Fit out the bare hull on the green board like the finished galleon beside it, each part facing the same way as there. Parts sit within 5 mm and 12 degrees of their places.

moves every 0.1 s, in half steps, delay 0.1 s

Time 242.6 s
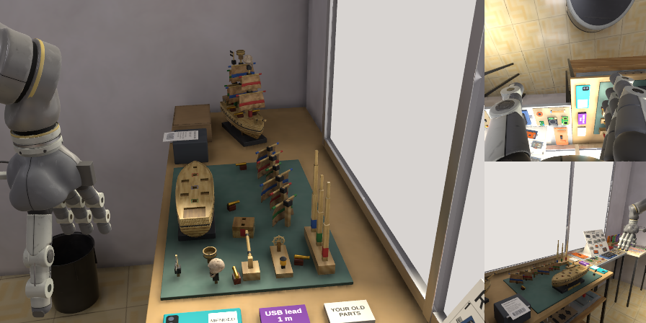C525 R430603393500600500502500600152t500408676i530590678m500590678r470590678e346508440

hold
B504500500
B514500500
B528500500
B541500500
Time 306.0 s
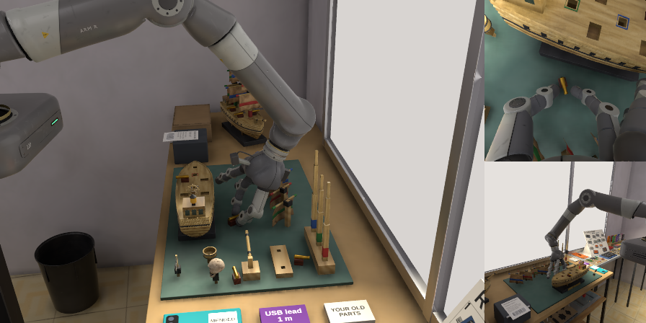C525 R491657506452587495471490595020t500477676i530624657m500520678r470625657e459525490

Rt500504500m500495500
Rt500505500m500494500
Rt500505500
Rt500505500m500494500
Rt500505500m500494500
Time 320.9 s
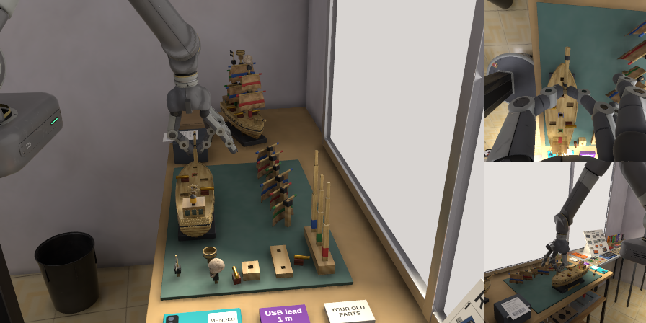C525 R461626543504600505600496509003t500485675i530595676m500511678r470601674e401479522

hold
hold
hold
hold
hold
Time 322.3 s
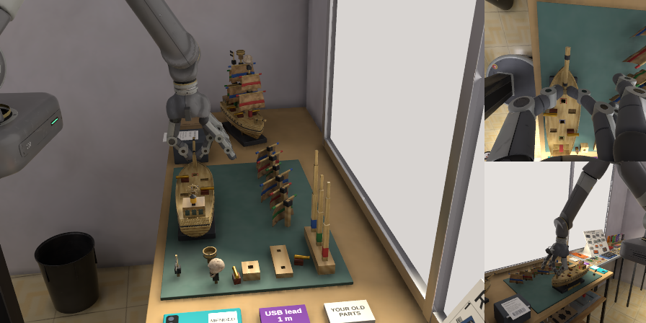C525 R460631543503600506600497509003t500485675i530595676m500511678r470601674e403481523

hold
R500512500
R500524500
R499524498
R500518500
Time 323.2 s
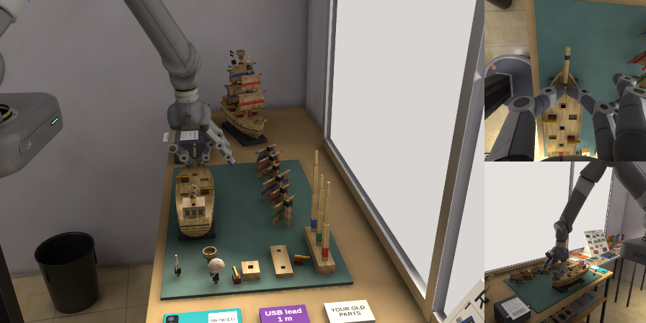C525 R460636543503600506600496509003t500485675i530595676m500511678r470601674e406484525

Rt500499500m500499500
Rt500498500m500501500
Rt500497500m500502500
Rt500497499m500503499
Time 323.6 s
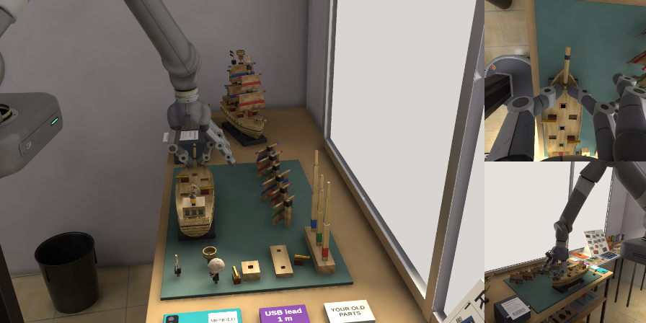C525 R460636543503600506600496509008t500483675i530595676m500514678r470601674e406484524

Rt500495500i500509496m500507499r500507496
Rt500495501i500517491m500506500r500513491
Rt500497501i500521487r500517488
Ri500518487r500516488
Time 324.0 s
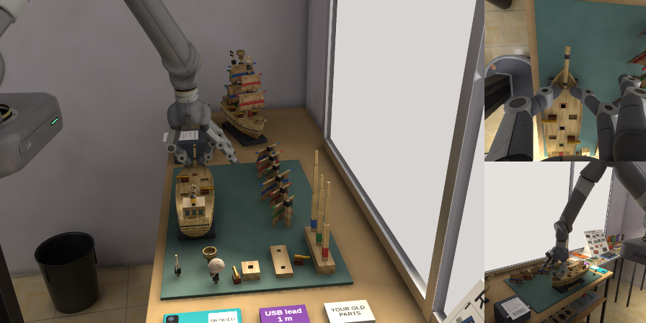C525 R460636543503600506600496509018t500478675i530606671m500519678r470609669e406484524

Ri500512491r500511491
Ri500509493r500507494
hold
Ri500503497
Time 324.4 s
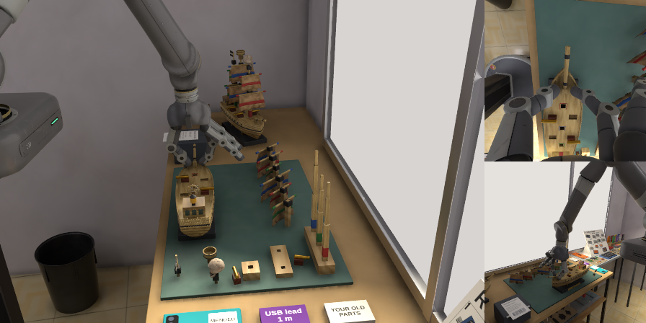C525 R460636543503600506600496509019t500478676i530623658m500520678r470623658e406484524

R500492500e489498504
R500476500
R500454500i500504496
R501436497502496499500i500503497
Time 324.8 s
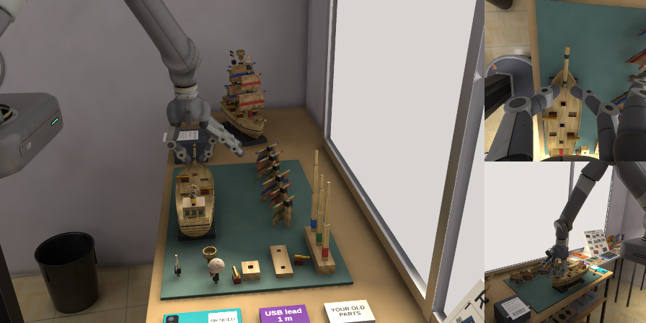C525 R460632543503600506600496509019t500478676i530621660m500520678r470624657e404483524

R502432487504486499500t500491500m500509500
R508436470506474500500t500489500m500512500
R518444449509464501500t500490500m500510500
R525458426511456502500i500503497
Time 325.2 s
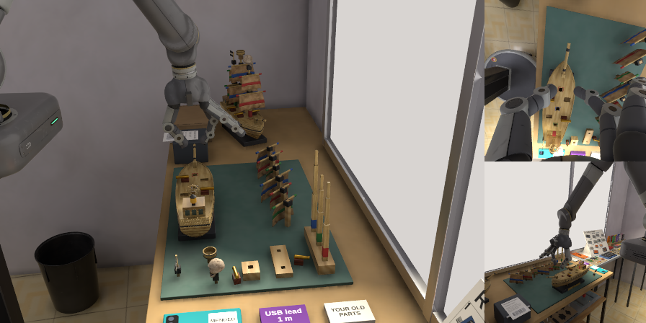C525 R461618539503599510597495523035t500470676i530620661m500528678r470624657e401473515

R527472414512452504500
R529484409513454506500e549488428
R531494408513456506500i500503497
R532502404511456507500i500503497
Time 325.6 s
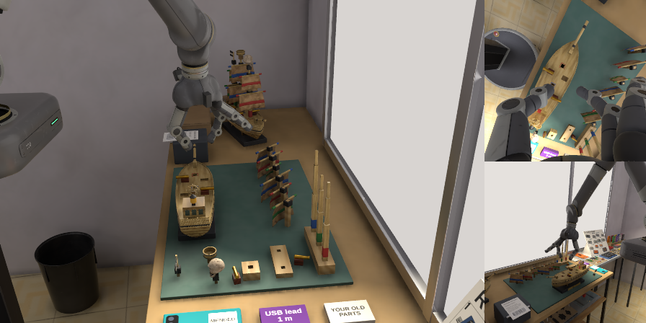C525 R468612520495598519584494555041t500467676i530619662m500531678r470624657e410467497

R533508401509454507500i500506494
R533514401510456509500i500507494
R533520401510456509500
R532524404510456509500i500503497e566542460
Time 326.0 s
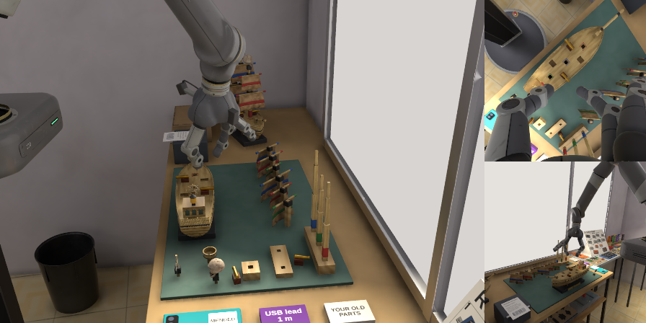C525 R476615496480595523557492582042t500467676i530622660m500531678r470624657e427472481

R533528406508456510500i500503497
R533532406506456511500
R531536408506458511500i500503497
R530542411503458509500i500505496
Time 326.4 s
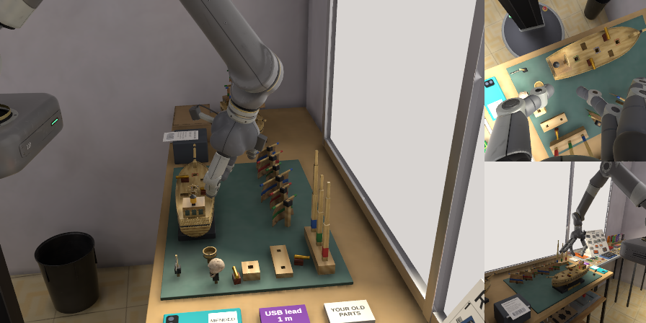C525 R482622475465592519528490596042t500467676i530621661m500531678r470624657e442484472

R529550413503456509500
R529556420502456512500e560582477
R527564427502458512500e554586485
R522570441500460511500
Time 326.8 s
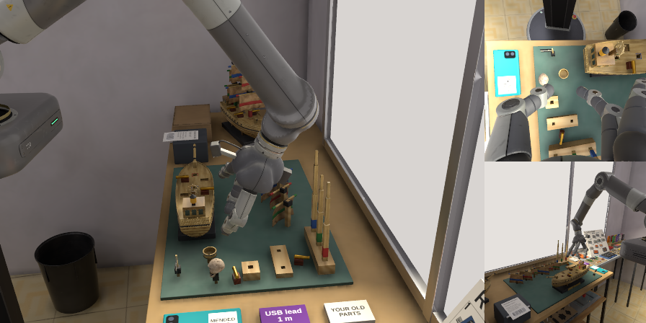C525 R489634457453588508496489599042t500467676i530623658m500531678r470624657e454502466

R514570457499466509500
R509556478499476504500
R503538490499486503500
R499518498498492501500
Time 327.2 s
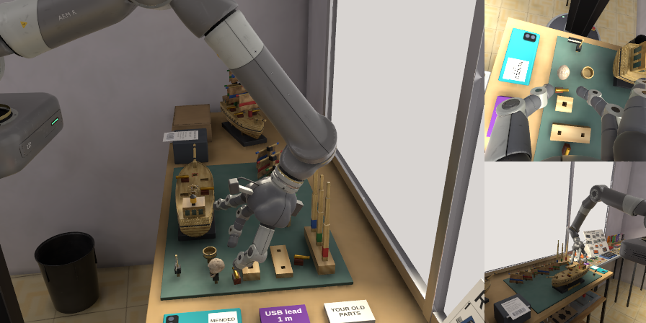C525 R491645451447585499478488597042t500466676i530623658m500531678r470624657e460514465

hold
R501498502499500498500
R500498500
hold
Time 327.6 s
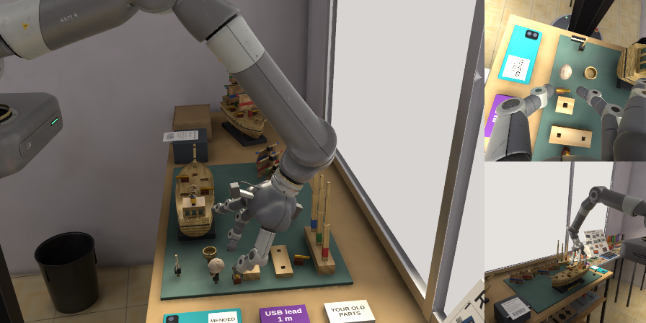C525 R491646451447585497476488596042t500466676i530623658m500531678r470624657e461516466

hold
hold
R500510500500504500500
R500524500500508500500
R500536500500506500500
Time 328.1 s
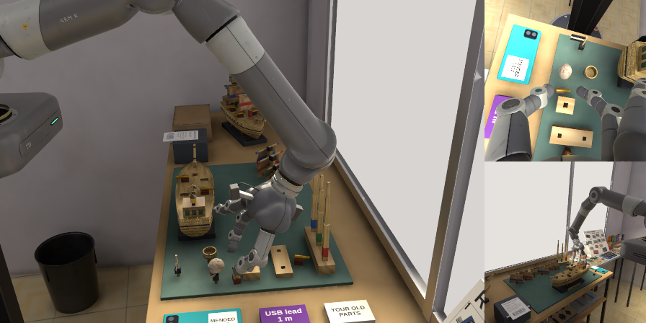C525 R491648451447585498478488597042t500466676i530623658m500531678r470624657e461516466

R500540500
R500534500
R500522500
R500510500
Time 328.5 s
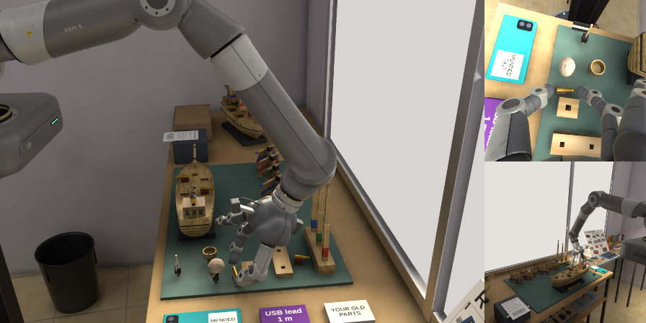C525 R491656451447585499480489597042t500466676i530623658m500531678r470624657e463523465

hold
R500500500
Rt500505500i500501499m500495500
hold
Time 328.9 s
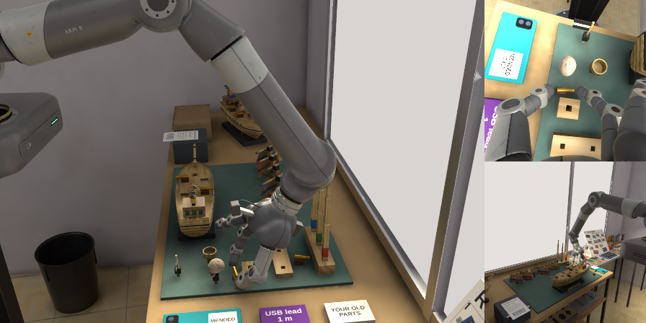C525 R491656451447585499480489597041t500467676i530623658m500531678r470624657e463524464

Rt500505500m500495500
Rt500505500i500502498m500495500
R500500500t500505500m500495500
Rt500502499m500496499
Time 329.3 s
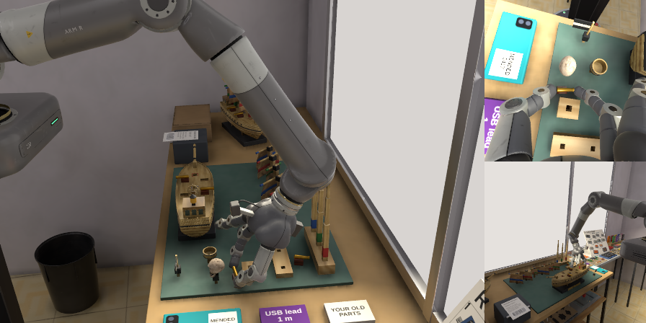C525 R491656451448585499480489597031t500472676i530622659m500526678r470624657e463523464

Rt500506498i500499500m500490497r500496504
Rt500510497i500496504m500483494r500493506
Rt500511496i500493506m500483493
Rt500512496i500493505m500482494r500492506
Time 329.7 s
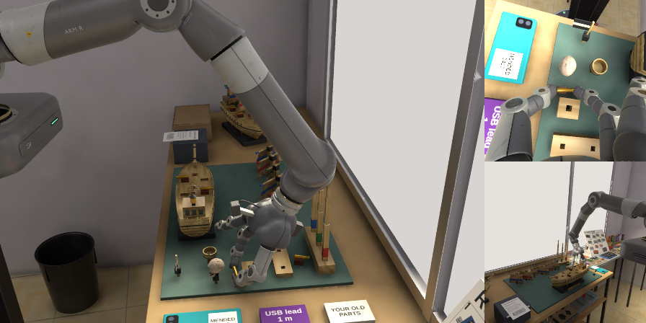C525 R491656451448585499480488597029t500472676i530618663m500525678r470620661e463524464

Ri500493505r500492506
Rt500512496i500493505r500492506
Ri500493505r500492505
R500492500i500494504r500492505
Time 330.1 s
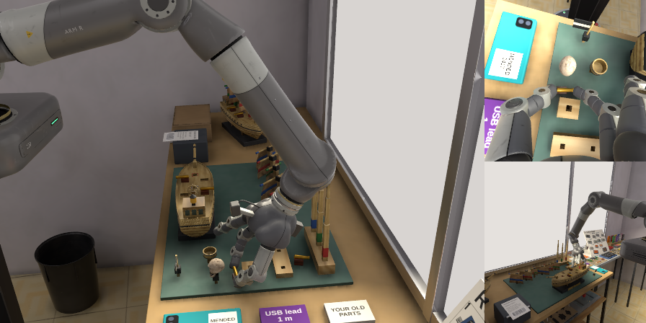C525 R491656451448585499480489597028t500473676i530610669m500524678r470611668e463524464

R500478500i500498501r500493504
R501460504i500501499r500492504
R505446509i500499500
R514436527i500497502r500494503e486462522
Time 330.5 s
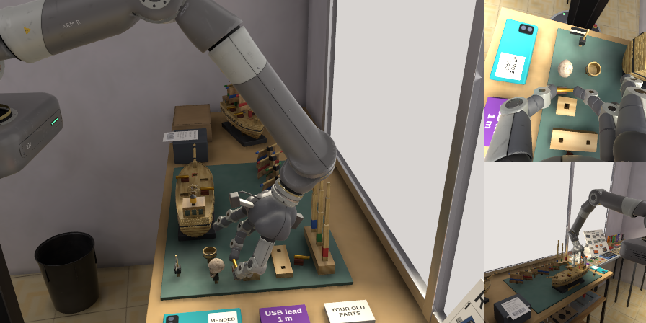C525 R491649452448585499480489597028t500473676i530606671m500525678r470600674e461517465

R520434552i500495502r500494502
R523442577
R519454589501498502500
R512466595i500495502
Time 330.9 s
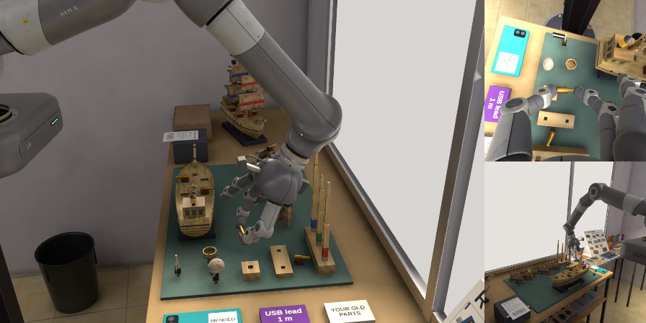C525 R495637464448585499480488597028t500473676i530601673m500525678r470594676e459512470

R505476600500498500500i500494503
R500486602e490498555
R497494605
R492506604
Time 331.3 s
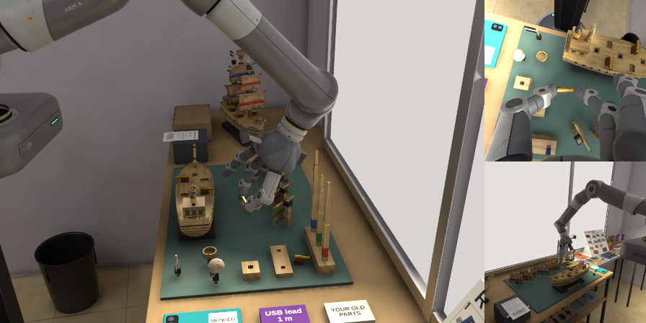C525 R496632489448585498478489597028t500473676i530595676m500525678r470594676e456510484

R487516602500498500500
R488530598
R489544591
R490558575
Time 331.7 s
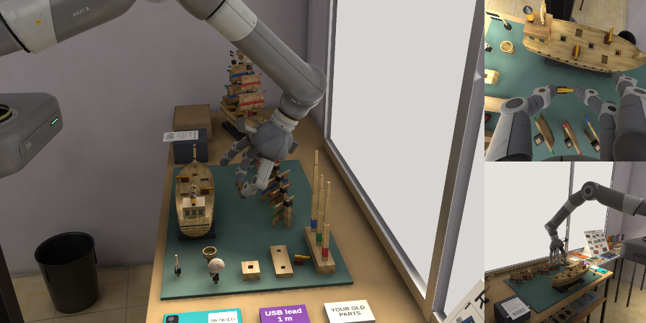C525 R493639511448585497477489597028t500473676i530595676m500525678r470594676e455517494

R495570557502498499500
R497570535
R499556515e505546515
R501538502
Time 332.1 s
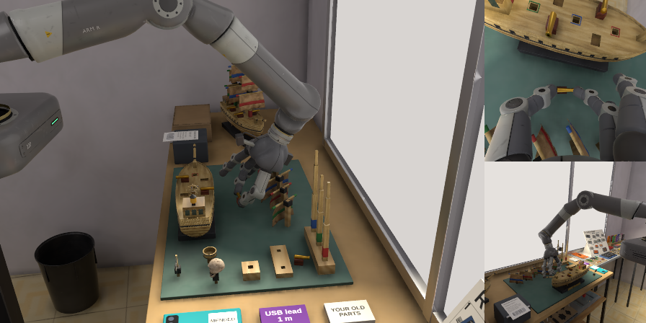C525 R492652520447585497476489596028t500473676i530595676m500525678r470594676e457527498

R500524500
R502514499
R500506500500500500500
hold
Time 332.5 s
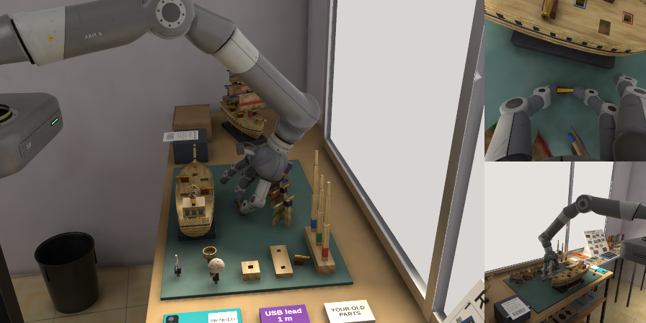C525 R492656520448585497476488596028t500473676i530595676m500525678r470594676e457533499

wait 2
Rt500506498m500491497
Rt500501500m500499500
Rt500498500m500501500
Rt500497500m500502500
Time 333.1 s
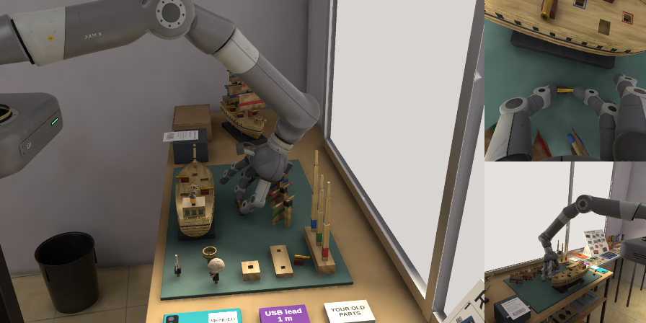C525 R492656520448585497476488596030t500472676i530595676m500525678r470594676e457533499

Rt500496500m500503500
Rt500495500i500508496m500505500r500509496
Rt500497500i500517491r500519490
Rt500498500i500523486r500518490
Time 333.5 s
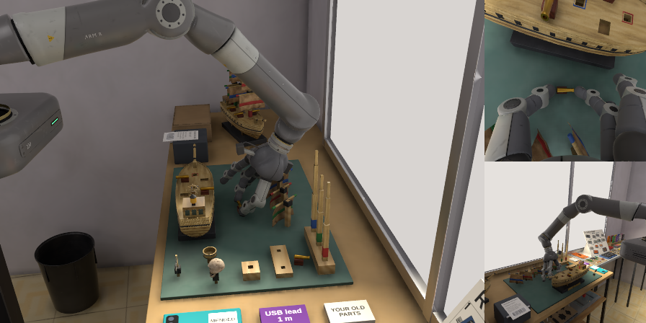C525 R492656520448585497476488596039t500468676i530599675m500530678r470599674e457533499

Ri500516489r500516490
Ri500512491r500512491
Ri500508493r500510492
Ri500506495r500507494
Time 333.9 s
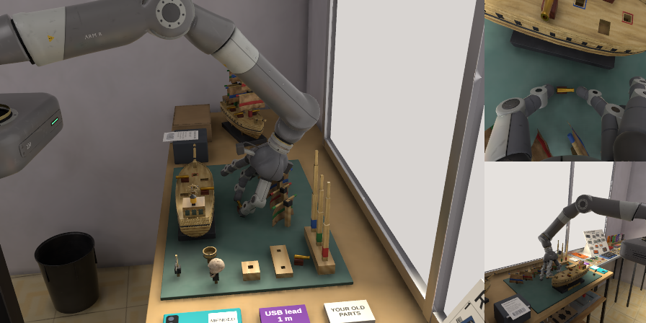C525 R492656520448585497476488596042t500467676i530620661m500532678r470619662e457533499

hold
Ri500505496
Ri500504496r500501499
R499492498i500502498
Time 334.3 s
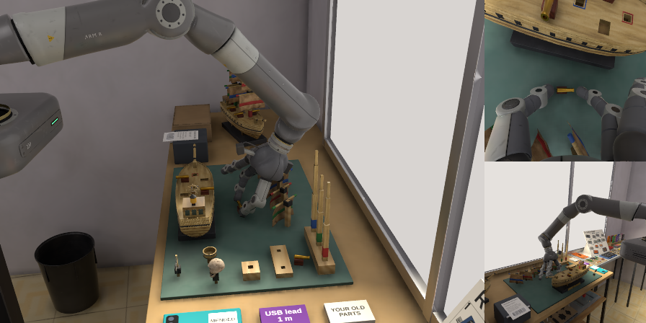C525 R492656520448585497476488596042t500467676i530622659m500532678r470624658e457533499

R499474498
R499456498501512497500r500501500
R499442498500536494500
R499440496499554492500
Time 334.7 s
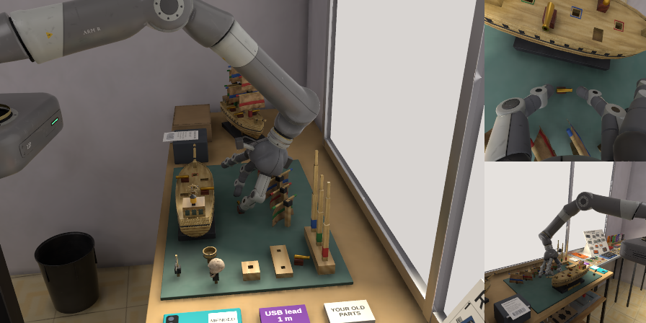C525 R492650520449586501483488598042t500467676i530625657m500532678r470625656e456522497

R498448494500564489500
R496462495499568490500e473416478
R496472495497568491500e470428487
R496480499496568489500e468434492
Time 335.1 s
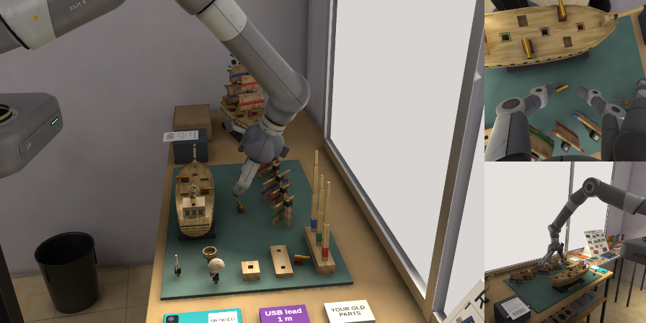C525 R492640519460589520525489596042t500467676i530624657m500532678r470625657e452508492

R495486498494568489500e465440497
R493490498492568490500e464448506
R494494500493568492500e462454513
R496496501491568493500
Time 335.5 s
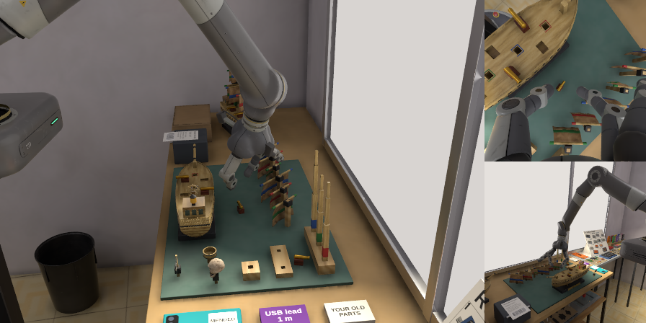C525 R491637519481593532569489571042t500467676i530624657m500532678r470625657e445494492

R496498501490566495500
R494500502488566496500
R495504504488568496500
R497506503489568498500
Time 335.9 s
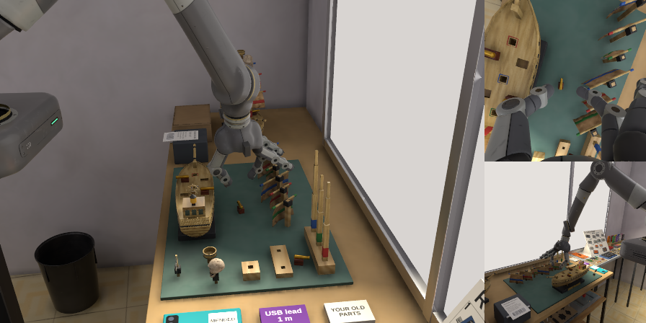C525 R491637519504596528597490522042t500467676i530624657m500532678r470625657e434487500

R497508503487568500500
R498510505488568502500
R498512505488566502500e448530594
R498514505489566504500
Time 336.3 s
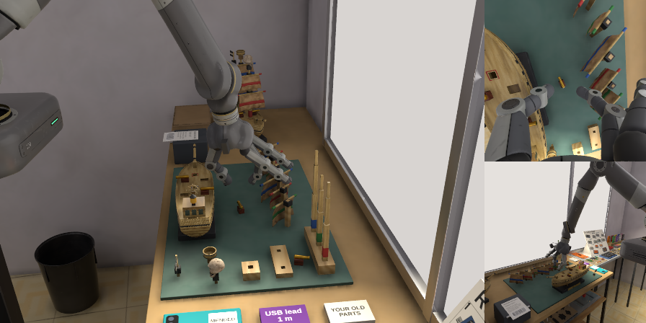C525 R491639519515598514595490470042t500467676i530624657m500532678r470625657e425490516

R500514506489568506500
R501514504490568508500
R499516503490568508500
R501518502491566510500
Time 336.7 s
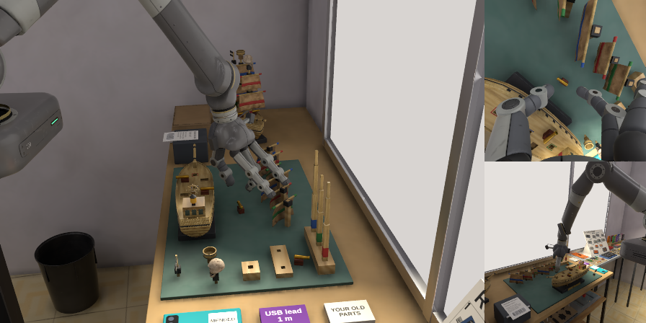C525 R490642520514599501573491432042t500467676i530624657m500532678r470625657e417499530

R501518502493562509500
R503516501496552508500
R500512500498538505500
R499506498499522503500e500526511
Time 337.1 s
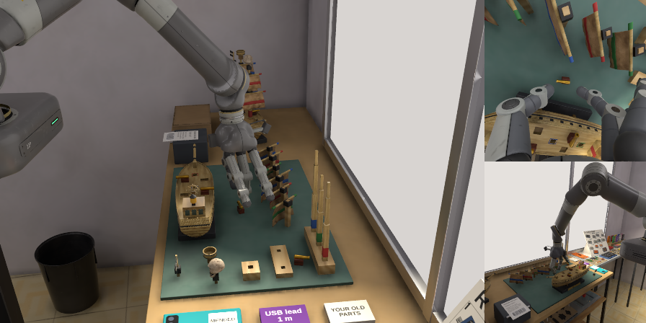C525 R490646520504600491532490406042t500467676i530624657m500532678r470625657e413514541

R500502500501508502500
hold
R499500498500500500500
hold
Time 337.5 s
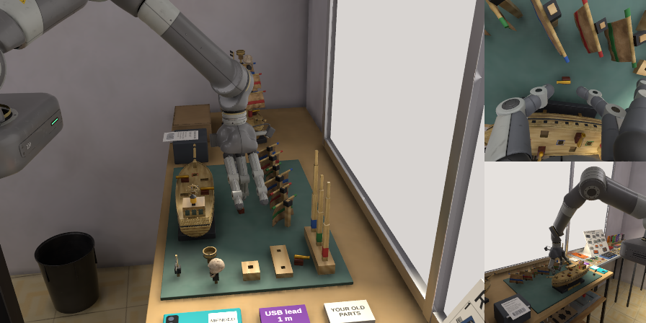C525 R490646520503600491526490404042t500467676i530624657m500532678r470625657e413516542

R500500500
hold
hold
hold
R500512500500498500500
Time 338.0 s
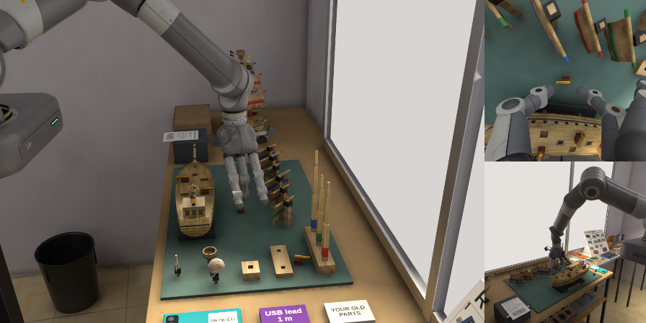C525 R490646520503600490526490404042t500467676i530624657m500532678r470625657e413516542

R501526502500496500500
R501536502500496500500
R500538500
R500532500
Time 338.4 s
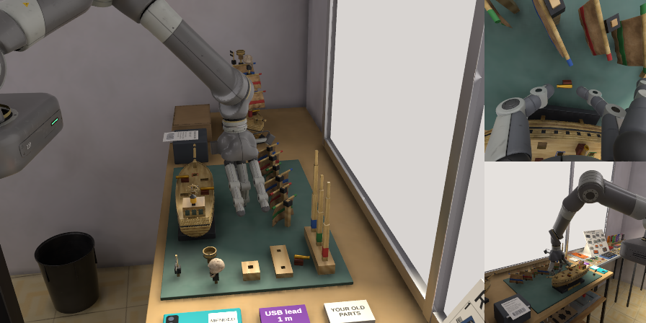C525 R490652520503599490528490405042t500467676i530624657m500532678r470625657e414519542

R500522500
R500510500
hold
hold
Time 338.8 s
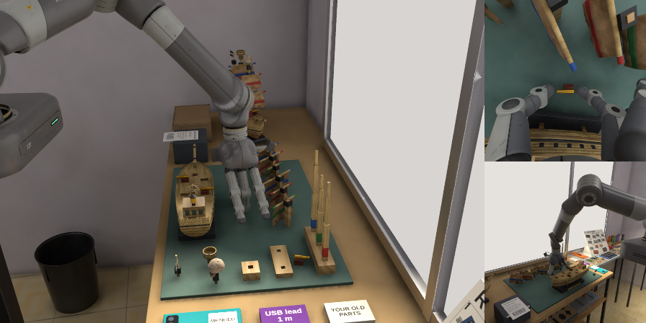C525 R490656520503600490528490405042t500467676i530624657m500532678r470625657e416522543

Rt500504500m500496500
Rt500505500m500495500
Rt500505500m500495500
Rt500505500m500495500
Rt500505500m500495500
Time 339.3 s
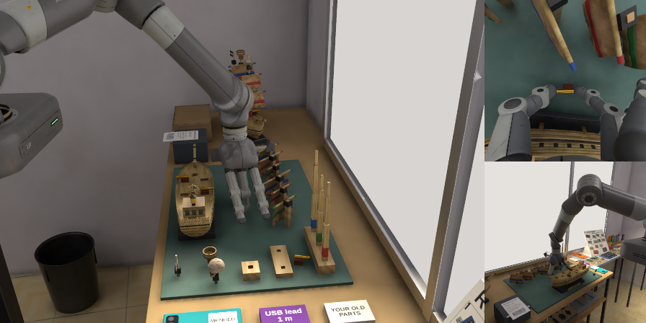C525 R490656520503600491528490405033t500471676i530624657m500527678r470625657e416522543

Rt500501500m500499500
Rt500504498i500498502m500492497r500498501
Rt500508497i500493506m500486495r500495505
Rt500511496m500482493r500493506
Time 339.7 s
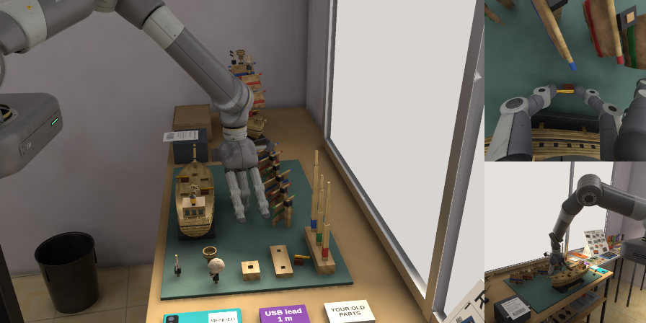C525 R490656520503600491528490405031t500472676i530624657m500526678r470624657e416522543

Ri500492506m500483494r500492506
Rt500511497i500492506r500492506
Ri500492506r500492506
Ri500492505r500492505
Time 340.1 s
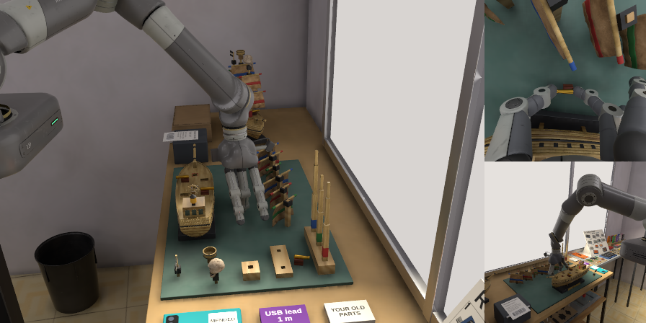C525 R490656520503600491528490405028t500473675i530614666m500525677r470614665e416522543

R500498500i500492505r500492505
R500484500i500492505r500492505
R499466498i500492505r500492505
R492444496i500493504r500492505
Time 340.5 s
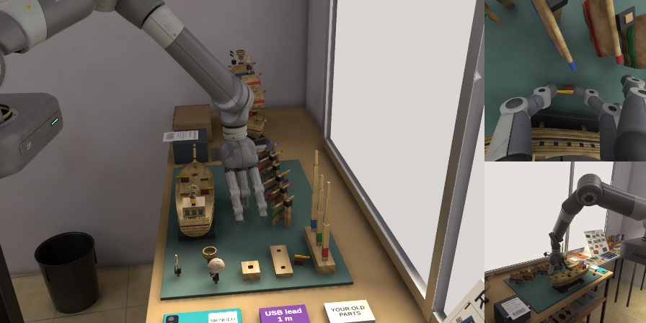C525 R490655520503600491528490405028t500473676i530606671m500525677r470606671e415521542

R481426494500498500500
R466414489498486501500e455428493
R451410481497472503500e447420487
R441416476493454505500i500498501r500500499
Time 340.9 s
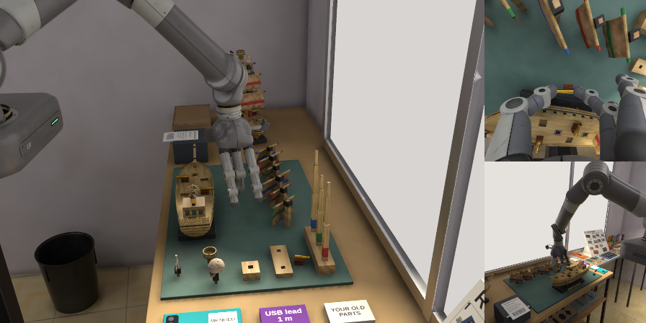C525 R487640519504599490532490406028t500473676i530599675m500525677r470598675e409508541

R436424474491440503500
R434436475491432503500r500499500
R434448476491430503500r500497501
R439466477488430502500
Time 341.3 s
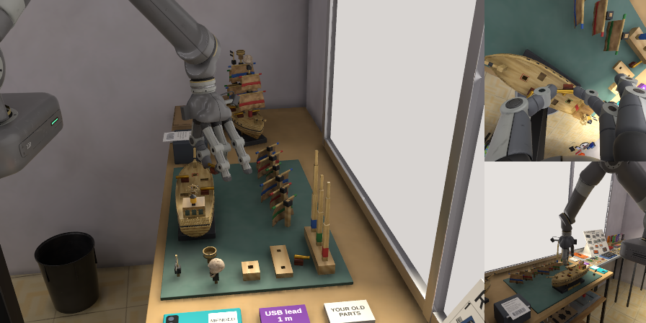C525 R471621512508599487573486433028t500473676i530598676m500525677r470598675e393484530

R441482478489430500500
R447502481491432499500
R454522482490436497500
R466548487492446496500
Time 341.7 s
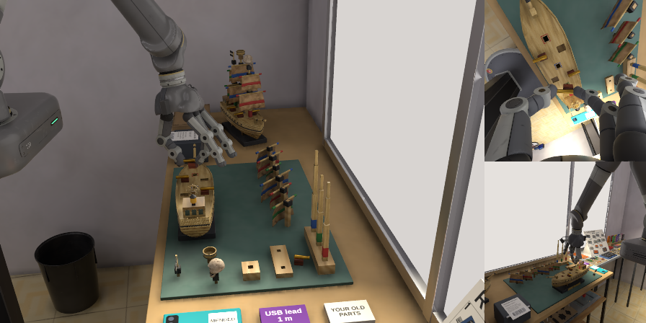C525 R459619508516598487596481480028t500473676i530598676m500525677r470595676e388473521

R478564491495456498500
R489558493497472499500
R495540498499486498500
R496520499500494500500
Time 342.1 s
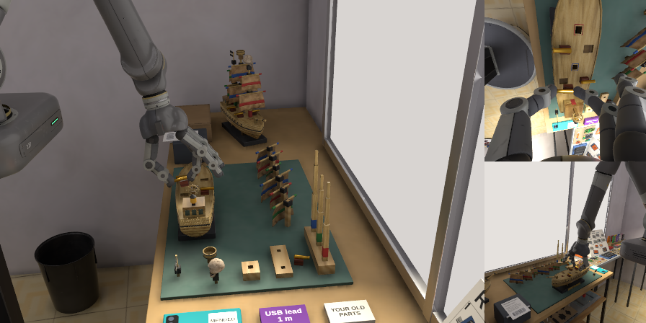C525 R455631506522597488597479509028t500473676i530597676m500525677r470595676e399475518

hold
R500500500
hold
hold
